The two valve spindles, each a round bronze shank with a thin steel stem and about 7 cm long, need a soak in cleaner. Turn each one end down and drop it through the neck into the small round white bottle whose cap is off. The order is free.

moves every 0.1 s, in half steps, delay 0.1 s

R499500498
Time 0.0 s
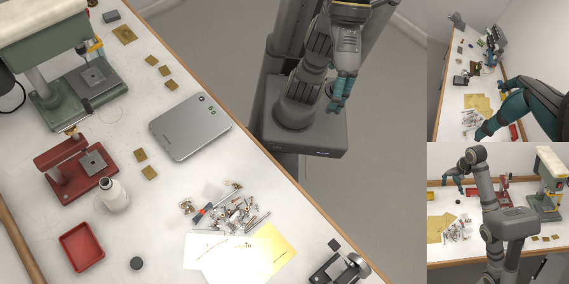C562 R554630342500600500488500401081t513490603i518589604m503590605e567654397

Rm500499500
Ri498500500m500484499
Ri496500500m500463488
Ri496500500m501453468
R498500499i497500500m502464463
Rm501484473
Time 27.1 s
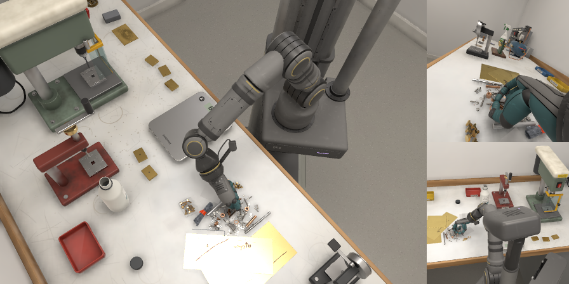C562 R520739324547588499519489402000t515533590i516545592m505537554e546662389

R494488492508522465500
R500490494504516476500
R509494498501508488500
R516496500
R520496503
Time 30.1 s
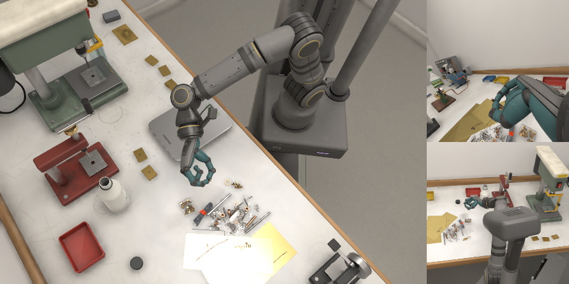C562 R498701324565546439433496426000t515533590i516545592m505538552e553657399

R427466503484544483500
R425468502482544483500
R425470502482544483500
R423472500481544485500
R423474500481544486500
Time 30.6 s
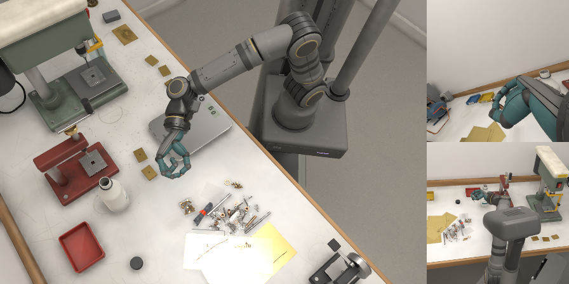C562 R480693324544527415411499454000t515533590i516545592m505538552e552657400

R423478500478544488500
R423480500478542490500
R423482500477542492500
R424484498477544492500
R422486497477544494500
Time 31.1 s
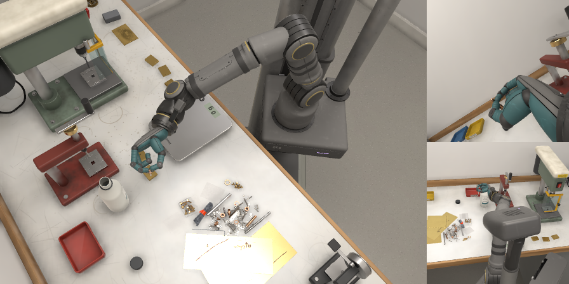C562 R464688324520512403402501480000t515533590i516545592m505538552e550658399

R422490497477544494500
R420492497476544498500
R422494497476542498500
R430500498480538499500
R438502498484532500500
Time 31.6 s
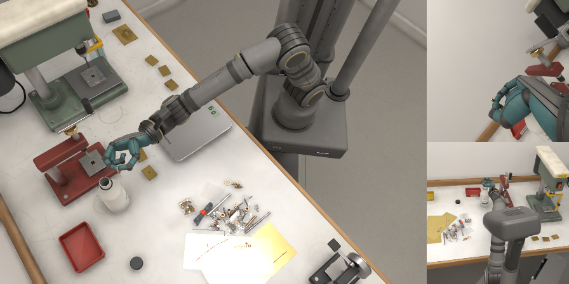C562 R446686323489494401401504511000t515533590i516545592m505538552e545661395

R449502496489522501500
R457502497493514502500
R471502498496506501500
hold
hold
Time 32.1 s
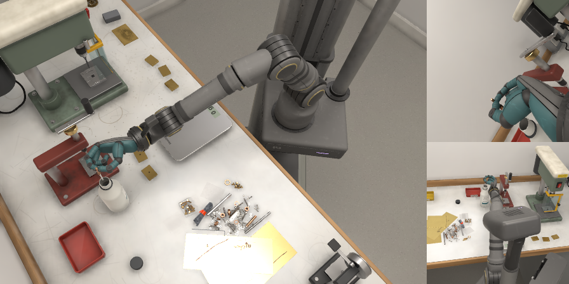C562 R436686323476487404403505523000t515533590i516545592m505538552e540665390

hold
hold
R501508498502500501500
R501520498504500499500
R501540498
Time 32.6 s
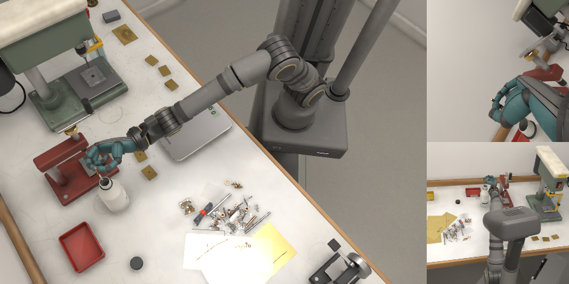C562 R436687323476488404403505524000t515533590i516545592m505538552e540665389

R501554498
R500556500
R500546500
R500526500
hold
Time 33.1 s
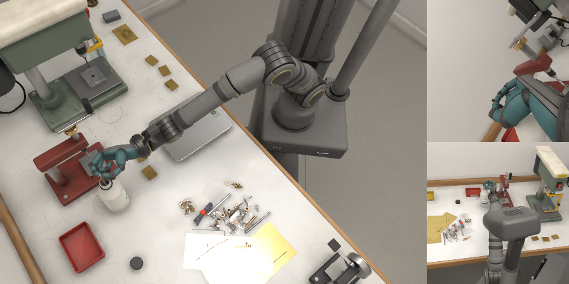C562 R436697323476489404403505524000t515533590i516545592m505538552e537668387

hold
hold
Rt501504498i501496498
Rt500501499i500499499
Rt500499500i500501500
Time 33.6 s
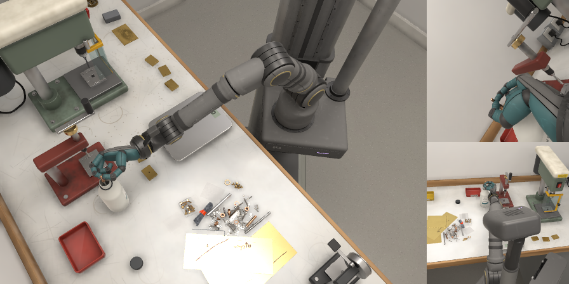C562 R436698323476489404403505524000t515533590i517545592m505538552e537668387

Rt500498500i500502500
Rt500498500i500502500
Rt500495500i499506500m500499502
Ri499506500m500499506
Rt500496501i499505500m500498506
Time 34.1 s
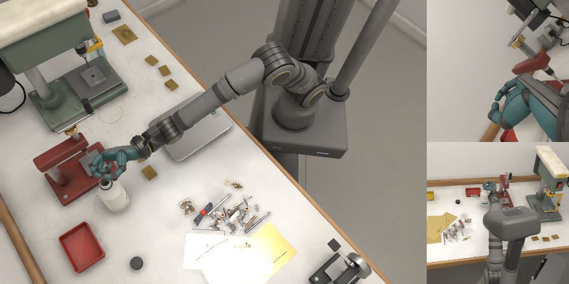C562 R436698323476489404403505524003t515528590i516550592m505537555e537668387

Rm500499506
Ri499501500m500500504
R503500503m500500503
R513492514
R525484532
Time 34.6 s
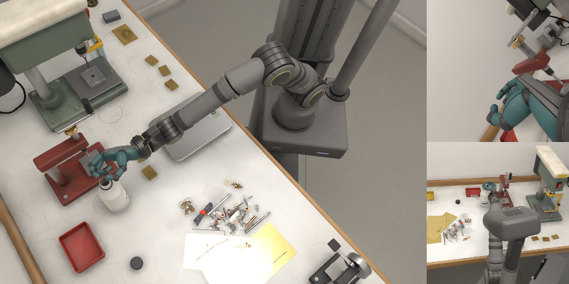C562 R436698324476489404403505524006t515526591i515553592m505536561e537668387

R540470550
R551462564
R558454570
R558452570m500501501
R548458559
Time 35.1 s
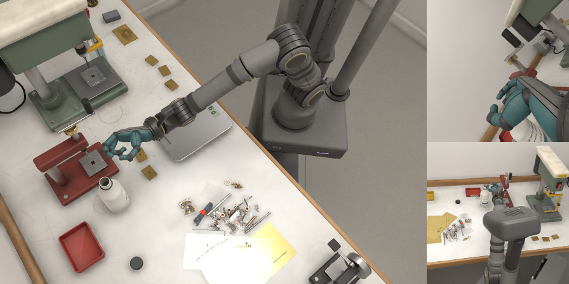C562 R446690337476489404403505524006t515526591i515553592m505536562e549659396

R537466545
R520480524
R509490511
hold
hold
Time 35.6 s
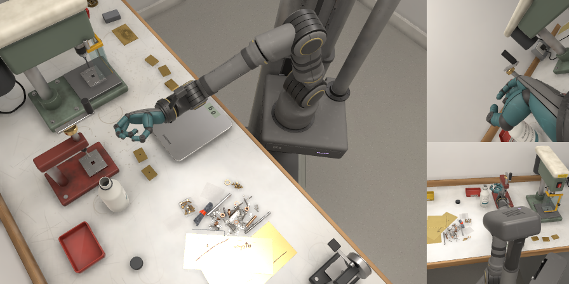C562 R451685343476489404403505524007t515526591i515553592m505537562e555656401

hold
hold
hold
hold
hold
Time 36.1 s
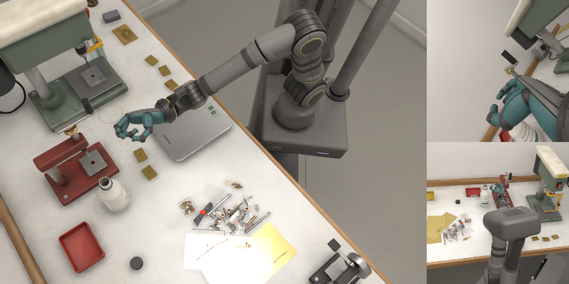C562 R451685343476489404403505524007t515526591i515553592m505537562e555656401

hold
hold
hold
hold
hold
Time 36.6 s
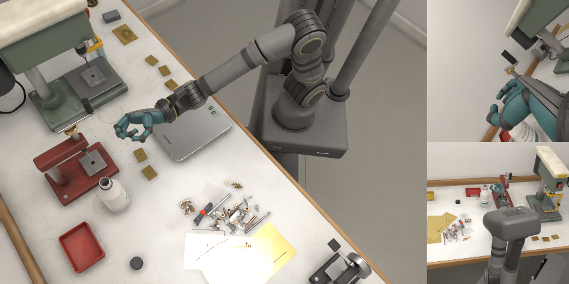C562 R451685343476489404403505524007t515526591i515553592m505537562e555656401

hold
hold
hold
hold
hold
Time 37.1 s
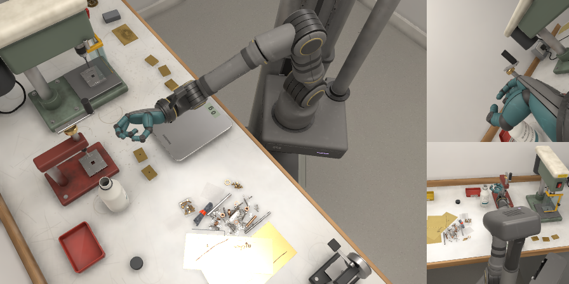C562 R451685343476489404403505524007t515526591i515553592m505537562e555656401

done
